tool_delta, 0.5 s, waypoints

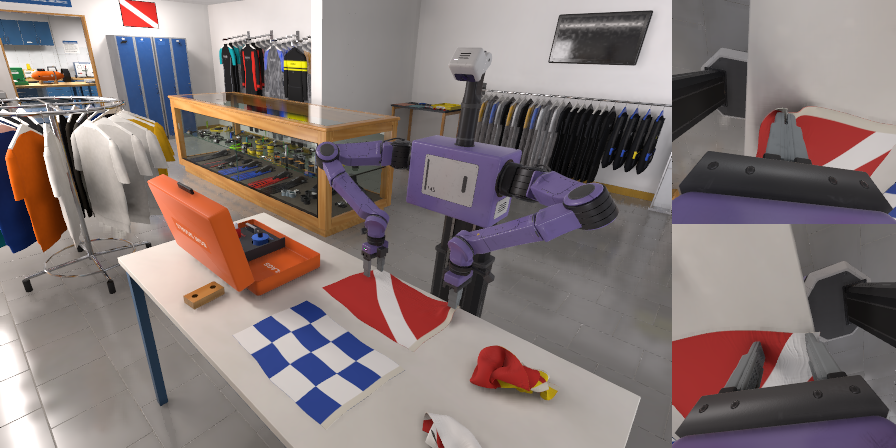R 163 763 1259, 0 100 0, 79 0 61, 58. L 394 722 999, 0 100 0, -71 0 -70, 3. Base. Camera 776, 1 41 91, 100 -2 0

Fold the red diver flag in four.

R500503495500500502497 L500500500500500500502 B500500500
